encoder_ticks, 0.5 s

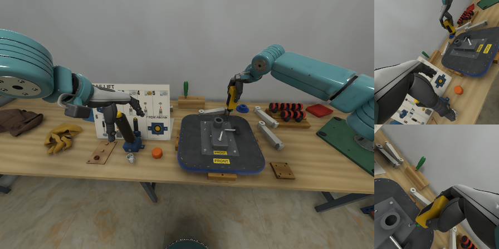R joints 101 34 -87 70 71 -62 32, 685 -216 1021, 1 -1 -100, 99 14 1, 35, tips 15 21 124, 24 71 126, 6 71 125. L joints 125 62 -97 133 82 -68 51, 432 182 1078, 0 0 -100, -91 41 0, 96, tips 15 12 123, 21 -106 124, 4 -106 125. Torso joints 277. Base. Camera 162 1 1336, 72 1 -69, 1 -100 0
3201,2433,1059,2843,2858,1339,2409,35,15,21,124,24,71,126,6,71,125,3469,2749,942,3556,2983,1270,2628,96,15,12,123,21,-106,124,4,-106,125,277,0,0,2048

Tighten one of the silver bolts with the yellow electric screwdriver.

3192,2433,1057,2842,2854,1345,2410,20,20,63,107,21,48,118,5,50,116,3468,2748,942,3554,2983,1270,2627,96,15,12,123,21,-106,124,4,-106,125,277,0,0,2048
